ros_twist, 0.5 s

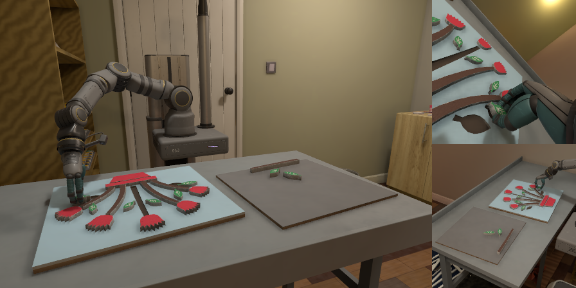R 492 -356 37, 0 0 -100, 100 -4 0, 15, tips 13 25 104, 18 52 105, 4 52 105. Base. Camera 1211 -233 329, -92 32 -24, 33 94 -2

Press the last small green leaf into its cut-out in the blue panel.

twist: {linear: {x: -0.001, y: 0.000, z: -0.007}, angular: {x: 0.00, y: 0.00, z: 0.00}}
gripper: {position: 0.012}
thumb: {thumb_x: 0.000, thumb_y: 0.000, thumb_z: 0.000}
index: {index_x: 0.000, index_y: 0.000, index_z: 0.000}
middle: {middle_x: 0.000, middle_y: 0.000, middle_z: 0.000}
cmd_vel: {linear: {x: 0.000, y: 0.000}, angular: {z: 0.000}}
